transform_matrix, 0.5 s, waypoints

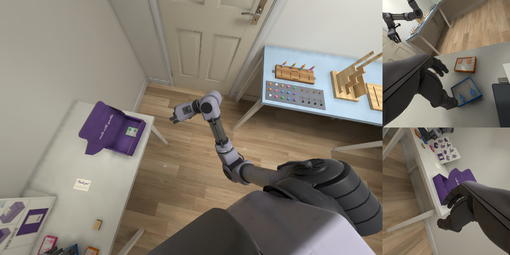R 463 -107 943, 36 20 -91, 7 97 24, 38, tips 16 20 124, 23 73 125, 5 73 125, -11 40 66, -27 38 59. L 184 651 866, 1 0 -100, 9 100 0, 71, tips 15 -4 125, 24 -89 126, 5 -89 126, -11 -40 66, -27 -38 59. Base. Camera 205 -27 1583, 27 -16 -95, -52 -86 0
right matrix: -0.932 0.068 0.357 0.463 0.148 0.968 0.201 -0.107 -0.331 0.241 -0.912 0.943; gripper: 0.038; thumb: 0.016 0.020 0.124; index: 0.023 0.073 0.125; middle: 0.005 0.073 0.125; ring: -0.011 0.040 0.066; little: -0.027 0.038 0.059
left matrix: -0.996 0.089 0.010 0.184 0.089 0.996 0.000 0.651 -0.010 0.001 -1.000 0.866; gripper: 0.071; thumb: 0.015 -0.004 0.125; index: 0.024 -0.089 0.126; middle: 0.005 -0.089 0.126; ring: -0.011 -0.040 0.066; little: -0.027 -0.038 0.059
base: 0.000 0.000 0.000

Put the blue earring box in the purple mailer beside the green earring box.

right matrix: -0.932 0.068 0.357 0.463 0.148 0.968 0.201 -0.107 -0.332 0.240 -0.912 0.943; thumb: 0.015 0.021 0.124; index: 0.022 0.073 0.125
left matrix: -0.994 0.113 0.001 0.172 0.113 0.994 0.005 0.664 -0.001 0.005 -1.000 0.863; index: 0.025 -0.090 0.126; middle: 0.005 -0.090 0.126
